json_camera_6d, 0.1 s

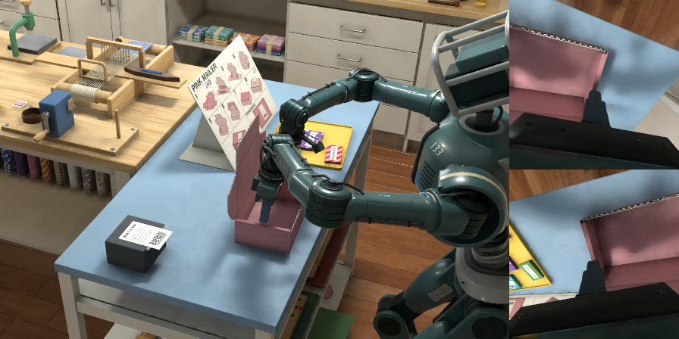R 87 6 1967, -9 74 67, -30 62 -73, 0. L 25 124 1790, -16 86 49, -27 44 -86, 0. Base. Camera 1199, 3 -83 -56
{"right": {"position": [0.087, 0.006, 1.967], "rotation": [0.950, 0.262, -0.168, -0.299, 0.618, -0.727], "gripper": 0.000}, "left": {"position": [0.025, 0.124, 1.790], "rotation": [0.949, 0.271, -0.159, -0.268, 0.435, -0.860], "gripper": 0.000}, "base": [0.000, 0.000, 0.000]}

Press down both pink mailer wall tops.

{"right": {"position": [0.087, 0.009, 1.969], "rotation": [0.950, 0.262, -0.169, -0.300, 0.619, -0.726], "gripper": 0.000}, "left": {"position": [0.024, 0.127, 1.793], "rotation": [0.949, 0.272, -0.158, -0.268, 0.436, -0.859], "gripper": 0.000}, "base": [0.000, 0.000, 0.000]}
